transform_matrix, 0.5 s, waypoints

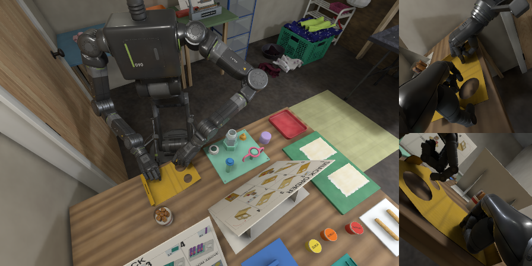R 476 2 10, 52 27 -81, 66 47 59, 0, tips 21 44 80, 17 47 124, 6 43 75, -10 40 67, -22 38 60. L 404 124 35, 8 -14 -99, -52 84 -16, 35, tips 16 -12 110, 16 -79 109, 6 -44 74, -10 -40 66, -21 -39 60. Base. Camera 811 208 830, -58 0 -81, 6 100 -4
right matrix: -0.541 0.658 0.524 0.476 0.838 0.473 0.271 0.002 -0.070 0.586 -0.807 0.010; gripper: 0.000; thumb: 0.021 0.044 0.080; index: 0.017 0.047 0.124; middle: 0.006 0.043 0.075; ring: -0.010 0.040 0.067; little: -0.022 0.038 0.060
left matrix: -0.851 -0.519 0.079 0.404 -0.525 0.840 -0.137 0.124 0.005 -0.158 -0.987 0.035; gripper: 0.035; thumb: 0.016 -0.012 0.110; index: 0.016 -0.079 0.109; middle: 0.006 -0.044 0.074; ring: -0.010 -0.040 0.066; little: -0.021 -0.039 0.060
base: 0.000 0.000 0.000

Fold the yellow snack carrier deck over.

right matrix: -0.541 0.668 0.511 0.473 0.838 0.478 0.262 0.001 -0.069 0.570 -0.818 -0.001; index: 0.017 0.044 0.123; middle: 0.006 0.044 0.075
left matrix: -0.871 -0.450 0.196 0.425 -0.491 0.800 -0.346 0.078 -0.001 -0.398 -0.917 0.098; gripper: 0.030; thumb: 0.015 -0.017 0.107; index: 0.015 -0.079 0.109; middle: 0.006 -0.044 0.075; little: -0.021 -0.040 0.059
